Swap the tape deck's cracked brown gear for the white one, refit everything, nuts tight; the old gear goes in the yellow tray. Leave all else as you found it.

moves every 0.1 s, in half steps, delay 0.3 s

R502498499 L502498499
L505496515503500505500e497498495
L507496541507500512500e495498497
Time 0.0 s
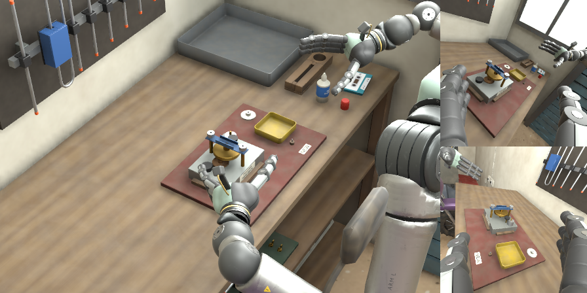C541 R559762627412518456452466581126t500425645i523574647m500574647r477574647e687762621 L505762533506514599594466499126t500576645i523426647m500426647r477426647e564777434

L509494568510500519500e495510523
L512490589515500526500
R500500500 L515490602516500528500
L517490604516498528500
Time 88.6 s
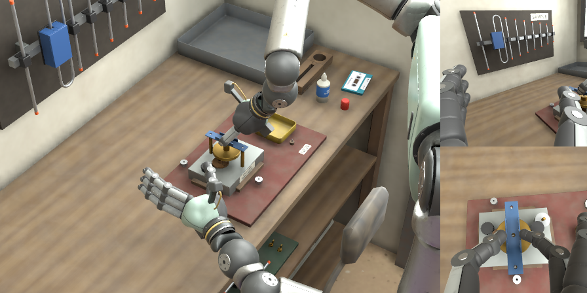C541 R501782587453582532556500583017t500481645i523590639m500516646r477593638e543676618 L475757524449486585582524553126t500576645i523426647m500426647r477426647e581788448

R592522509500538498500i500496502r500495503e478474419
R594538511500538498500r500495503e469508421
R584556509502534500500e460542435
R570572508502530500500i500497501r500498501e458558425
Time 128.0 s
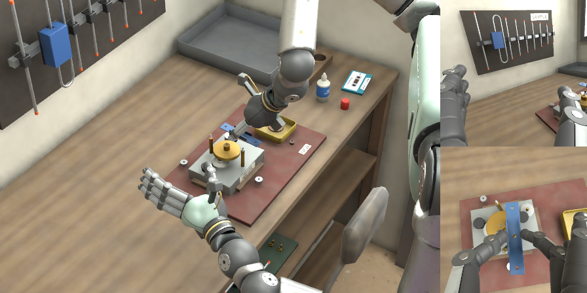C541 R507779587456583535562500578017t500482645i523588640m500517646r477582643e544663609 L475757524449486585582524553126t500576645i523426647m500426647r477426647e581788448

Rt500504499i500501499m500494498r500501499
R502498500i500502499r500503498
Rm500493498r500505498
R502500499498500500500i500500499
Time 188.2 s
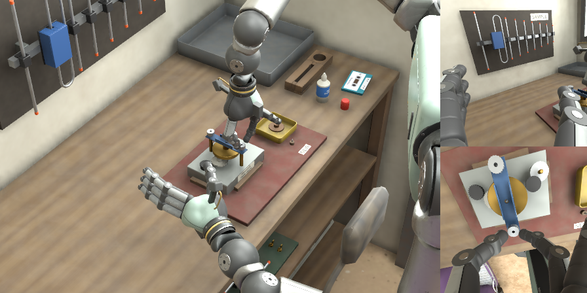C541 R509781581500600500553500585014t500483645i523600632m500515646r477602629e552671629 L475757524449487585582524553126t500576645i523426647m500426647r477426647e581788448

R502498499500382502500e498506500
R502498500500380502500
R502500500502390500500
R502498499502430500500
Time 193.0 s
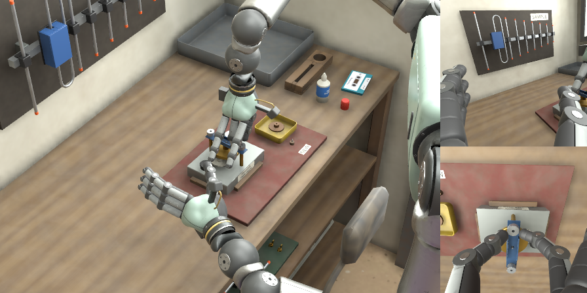C541 R509781581500600500472500404015t500483645i523602629m500516646r477602630e552678632 L475757524449486585582524553126t500576645i523426647m500426647r477426647e581789448

R502500499502382500500e497480487
R502500499501382502500
R502498499500382500500e499498498
R502498500500380500500
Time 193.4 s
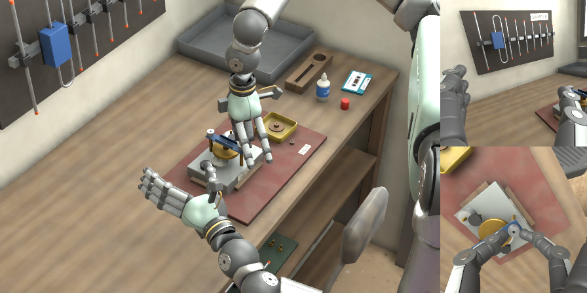C541 R509781581500600500558500418015t500483645i523602629m500516646r477602630e552673630 L475757524449487585582524553126t500576645i523426647m500426647r477426647e581788448

R502500500500382500500
R502498500502382500500e498504500
R502498499502382500500
R502498499500382500500
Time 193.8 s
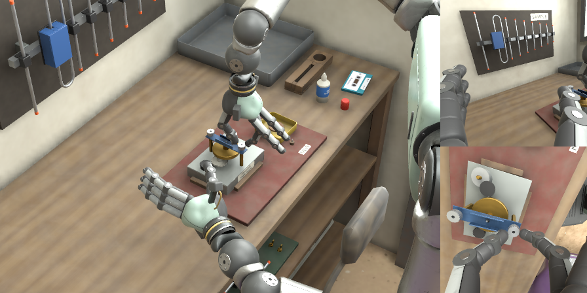C541 R509781581500600500600500494015t500483645i523602629m500516646r477602630e552671629 L475757524449487585582524553126t500576645i523426647m500426647r477426647e581788448

R502498499500380500500e498502500
R500498498500382502500
R500500500500382502500e500506502
R502498500502380500500
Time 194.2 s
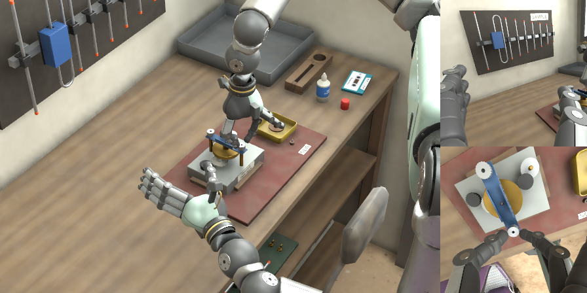C541 R509781581500600500575500566015t500483645i523602629m500516646r477602630e552671629 L475757524449486585582524553126t500576645i523426647m500426647r477426647e581789448

R502498500502380500500
R502498499500380500500
R502498499500382500500
R502498500500390500500
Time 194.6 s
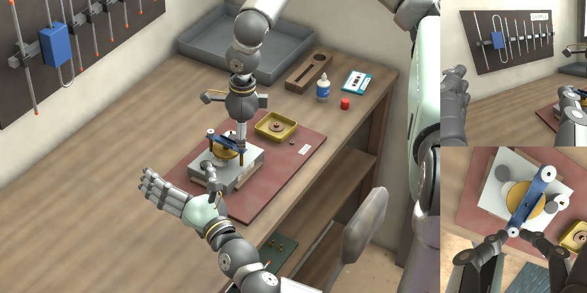C541 R509781581500600500495500600015t500483645i523602629m500516646r477602630e552672629 L475757524449487585582524553126t500576645i523426647m500426647r477426647e581789448

R502498500500430500500
R502498499500474500500
hold
hold
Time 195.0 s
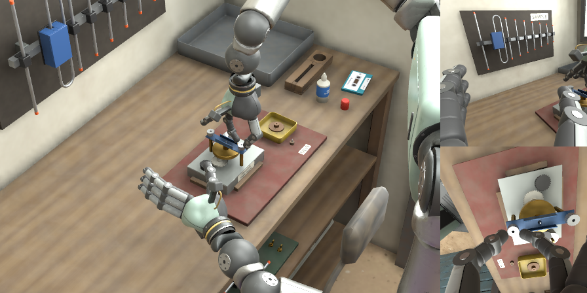C541 R509781581500600500421500562015t500483645i523602629m500516646r477602630e553668627 L475757524449486585582524553126t500576645i523426647m500426647r477426647e581789448

R502506500t500502500m500498500
R502510499500510500500t500505500m500495500
R502508499500550500500
R500502500500594500500t500501500m500499500
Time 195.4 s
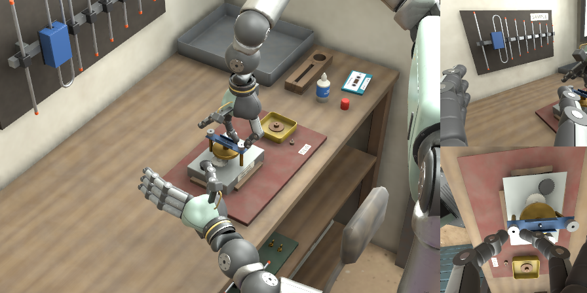C541 R509781581500600500420500560015t500483645i523602629m500516647r477602630e552668627 L475757524449486585582524553126t500576645i523426647m500426647r477426647e581789448

R502500500500614502500t500505498i500499501m500492497r500499500e498542524
R502500500500620502500i500495504m500491496r500498502
R502502500498620500500t500507497i500495505m500490496r500497502
R502500500500618500500i500495504m500491497r500499501
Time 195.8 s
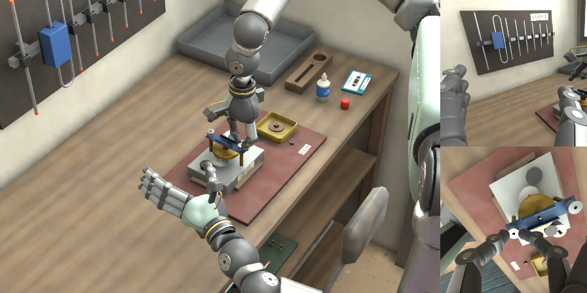C541 R509782581500600500467500594012t500485645i523602629m500514647r477601630e552673630 L475757524449486585582524553126t500576645i523426647m500426647r477426647e581788448

R502500500500620500500i500495504r500499501
R502500500500618500500r500497503e498506500
R502500500498618500500i500496503r500498501
R502500500500618500500
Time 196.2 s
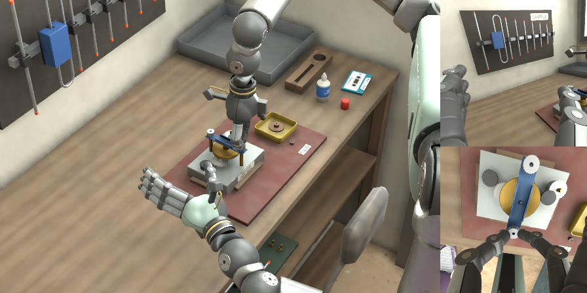C541 R509782581500600500544500590010t500486645i523597634m500513646r477598633e552678632 L475757524449486585582524553126t500576645i523426647m500426647r477426647e582788448

R502502500500620500500r500499500e495520503
R500502500498620500500r500497502
R500500498498620500500e498514501
R502502500500618500500e497504497
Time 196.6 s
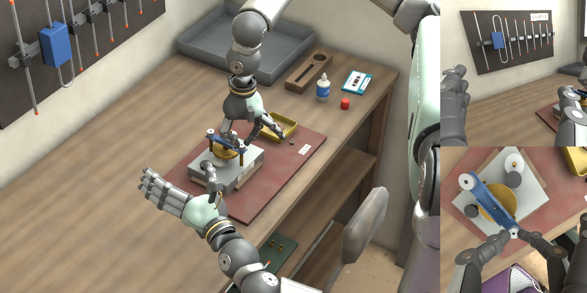C541 R509782581500600500597500523009t500486644i523593637m500513646r477596635e552681633 L475757524449486585582524553126t500576645i523426647m500426647r477426647e581789448

R502502500500618500500e497496495
R500502498498620500500e497496495
R500502500498620500500
R502502500500618500500e497504497
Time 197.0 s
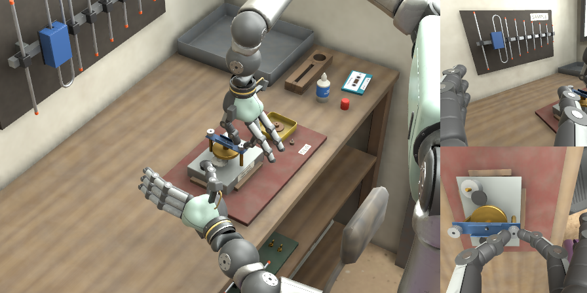C541 R509782581500600500579500438008t500487644i523593637m500513646r477593637e552683634 L475757524449486585582524553126t500576645i523426647m500426647r477426647e581789448

R502502500500620500500e497490493
R502500500498618500500
R502500500498618500500
R502502500500620500500e495500495
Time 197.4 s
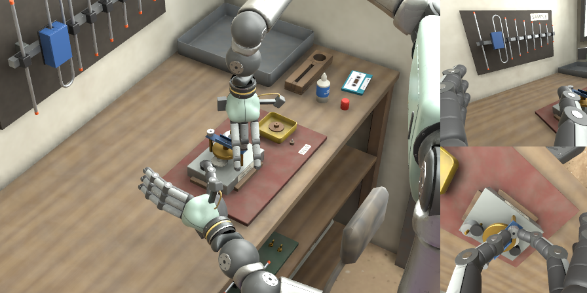C541 R509782581500600500500500400008t500487644i523593637m500513646r477593637e552683634 L475757524449486585582524553126t500576645i523426647m500426647r477426647e581788448

R502504500500618500500e496490493
R502504500498618500500t500504499i500498501m500492497r500498501
R502504500498620500500t500504499m500492497r500497502e499516504
R502504500500610500500t500504499i500498501m500492497r500497502
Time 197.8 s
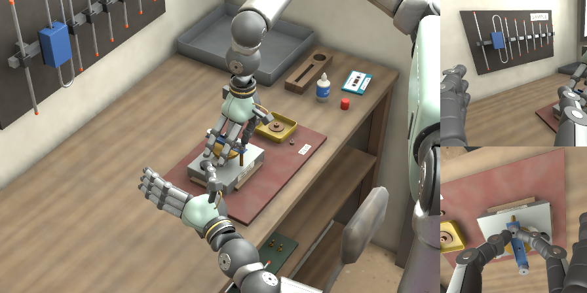C541 R509782581500600500416500446003t500489643i523593637m500510645r477593637e552682634 L475757524449486585582524553126t500576645i523426647m500426647r477426647e581788448

R502498500500570500500t500501500i500502499m500495498r500501499
R504494501500516500500t500496501i500508494m500501500r500508494e501484496
R504494499500454500500t500493502i500511492m500505501r500511492e500468490
R504494499500404500500t500492502i500509493m500506502
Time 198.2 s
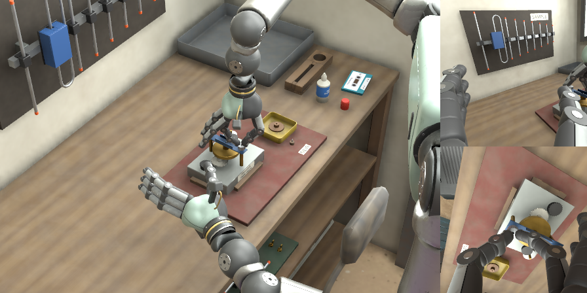C541 R509782581500600500401500515001t500491643i523591638m500510645r477590638e552684634 L475757524449486585582524553126t500576645i523426647m500426647r477426647e581789448

R502496499500384500500m500505501r500506495e498478489
R500498500500382500500i500502498
R500498500502380500500
R502498500502380500500
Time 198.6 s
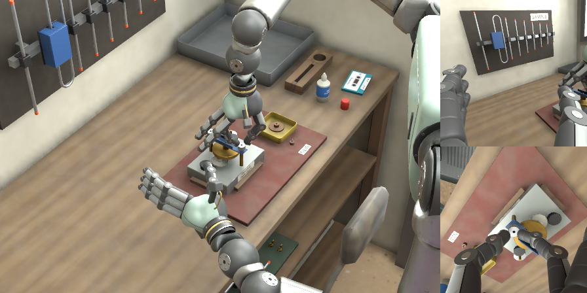C541 R509781581500600500404500472011t500485645i523602630m500514646r477600631e552680633 L475757524449486585582524553126t500576645i523426647m500426647r477426647e582788448

R502498499500382500500i500502498
R502498499500382500500
R502498500500380500500e499480487
R502498500500382500500
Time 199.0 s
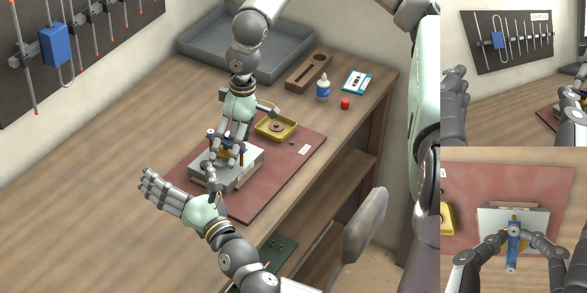C541 R509781581500600500472500404015t500483645i523600631m500516646r477602629e552676631 L475757524449486585582524553126t500576645i523426647m500426647r477426647e582788448

R502498499500382502500
R502500499500382502500
R502500500502382500500e496506499
R500498498502382500500
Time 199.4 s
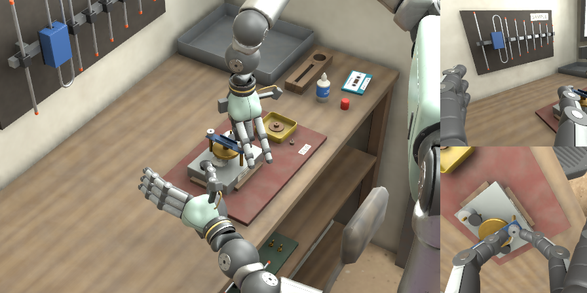C541 R509781581500600500549500413015t500483645i523601631m500516646r477602629e552673630 L475757524449486585582524553126t500576645i523426647m500426647r477426647e581789448

R502498499500382500500
R502498500500382500500e498504500
R502498499500380500500
R502500500500380502500
